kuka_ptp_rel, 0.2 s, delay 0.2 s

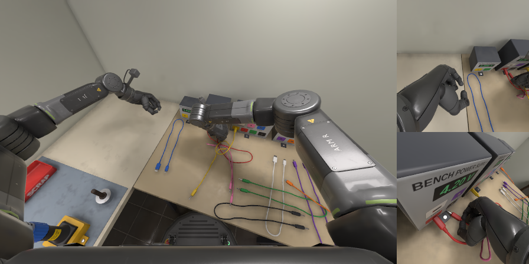R joints 84 7 -113 73 -111 93 -19, 516 -93 796, 14 6 -99, 6 -100 -5, 0, tips 18 38 106, 19 53 108, 7 44 67, -10 41 60, -21 40 54. L joints 78 45 -83 73 -73 55 -151, 566 187 912, -36 -57 -74, -93 13 34, 5, tips 17 -33 106, 18 -61 107, 6 -43 74, -10 -40 66, -22 -39 59. Torso joints 297. Base. Head 0 50. Camera 88 2 1381, 61 0 -79, 0 -100 0

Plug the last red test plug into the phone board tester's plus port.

R: PTP_REL {A1 1.13, A2 0.61, A3 0.53, A4 1.65, A5 0.63, A6 1.03, A7 0.31}
R: SET_thumb({thumb_x 0.0, thumb_y -2.1, thumb_z 1.2})
R: SET_index({index_x 0.1, index_y 1.9, index_z 1.0})
R: SET_middle({middle_x 0.0, middle_y -0.3, middle_z 1.0})
R: SET_little({little_x -1.1, little_y 0.3, little_z 1.3})
L: GRIP(4.8)
